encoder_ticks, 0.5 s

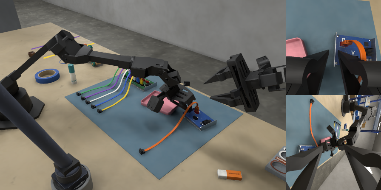R joints 19 3 113 70 66 -22, 376 -178 998, -6 88 -46, -10 46 88, 45. L joints 55 54 46 -11 54 -137, 464 -56 823, 38 -27 -89, -31 -94 16, 19. Camera -178 -422 1350, 63 57 -53, 66 -75 -3
2262,2085,3331,2841,2796,1797,45,2675,2662,2573,1924,2662,490,19

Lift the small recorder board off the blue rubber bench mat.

2262,2085,3331,2841,2796,1797,45,2691,2687,2520,1887,2719,497,0
